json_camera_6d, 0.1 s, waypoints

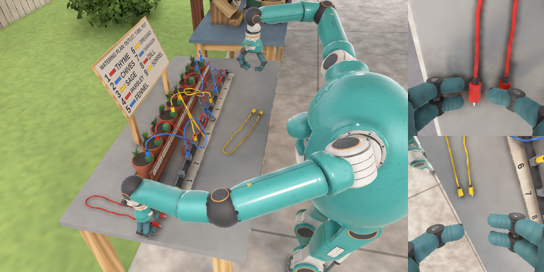R 213 -295 1414, 7 77 64, -82 -32 48, 26, tips 0 -22 129, 12 21 131, -12 21 130. L -171 300 1094, 14 65 75, 34 -74 57, 26, tips 0 22 130, 12 -21 131, -12 -21 131. Base. Camera 933, -8 -76 -65
{"right": {"position": [0.213, -0.295, 1.414], "rotation": [-0.574, 0.557, -0.600, -0.815, -0.322, 0.481], "gripper": 0.026, "thumb": [0.000, -0.022, 0.129], "index": [0.012, 0.021, 0.131], "middle": [-0.012, 0.021, 0.130]}, "left": {"position": [-0.171, 0.300, 1.094], "rotation": [-0.928, -0.179, 0.325, 0.345, -0.743, 0.574], "gripper": 0.026, "thumb": [0.000, 0.022, 0.130], "index": [0.012, -0.021, 0.131], "middle": [-0.012, -0.021, 0.131]}, "base": [0.000, 0.000, 0.000]}

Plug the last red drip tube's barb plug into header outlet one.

{"right": {"position": [0.214, -0.295, 1.414], "rotation": [-0.571, 0.557, -0.603, -0.818, -0.321, 0.477], "gripper": 0.027, "thumb": [0.000, -0.022, 0.129], "index": [0.012, 0.021, 0.131], "middle": [-0.012, 0.022, 0.131]}, "left": {"position": [-0.169, 0.308, 1.101], "rotation": [-0.929, -0.180, 0.324, 0.345, -0.742, 0.575], "gripper": 0.027, "thumb": [0.000, 0.022, 0.130], "index": [0.012, -0.021, 0.131], "middle": [-0.012, -0.021, 0.131]}, "base": [0.000, 0.001, 0.000]}
